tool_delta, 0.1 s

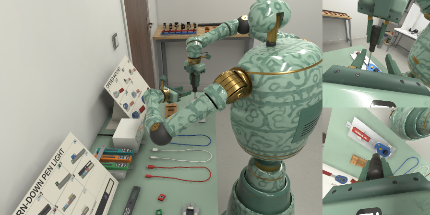R 126 688 1357, 0 100 0, 63 0 -77, 29. L 68 694 1296, 79 17 59, 60 -1 -80, 56. Base. Camera 875, -4 52 85, 100 8 0

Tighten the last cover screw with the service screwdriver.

R501500495500500502471 L500500500 B500500500
